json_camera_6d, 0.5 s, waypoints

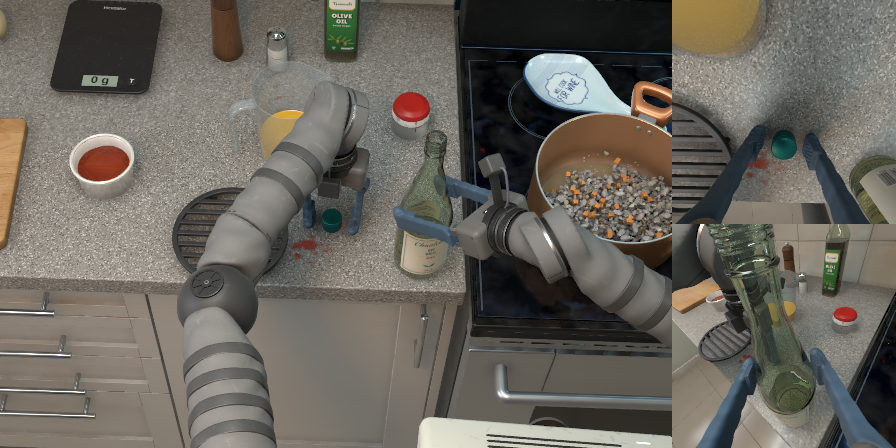R 128 -32 1549, -59 -23 77, 73 -55 40, 71. L -6 -8 1689, -2 57 82, 98 16 -8, 53. Camera 1394, 2 -57 -82
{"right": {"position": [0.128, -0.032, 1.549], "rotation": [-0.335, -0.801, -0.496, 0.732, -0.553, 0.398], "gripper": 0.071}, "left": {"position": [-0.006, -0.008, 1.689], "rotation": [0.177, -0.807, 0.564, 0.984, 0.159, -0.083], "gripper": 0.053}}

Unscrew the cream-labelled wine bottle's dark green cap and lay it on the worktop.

{"right": {"position": [0.128, -0.031, 1.550], "rotation": [-0.334, -0.801, -0.497, 0.732, -0.553, 0.399], "gripper": 0.097}, "left": {"position": [-0.011, -0.033, 1.647], "rotation": [0.178, -0.815, 0.551, 0.984, 0.158, -0.085], "gripper": 0.053}}
